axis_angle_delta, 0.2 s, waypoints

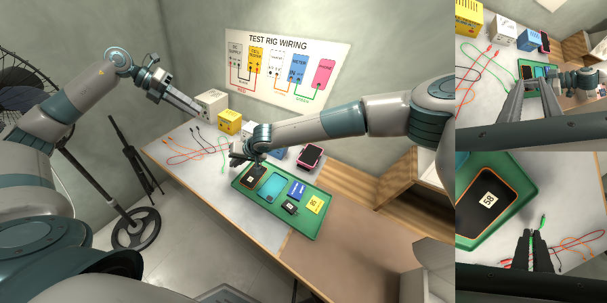R 582 197 916, 23 45 -87, -44 84 32, 7. L 580 349 1139, 30 -73 -62, -20 -68 70, 29. Base. Head 23 44. Camera 132 35 1450, 66 28 -69, 39 -92 0

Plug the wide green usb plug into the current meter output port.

right position: 1.1 1.0 7.5; rotation: 0.46 0.41 -0.79 10.2; gripper: 0.0
left position: 0.0 0.0 0.0
base: 0.0 0.0 0.0
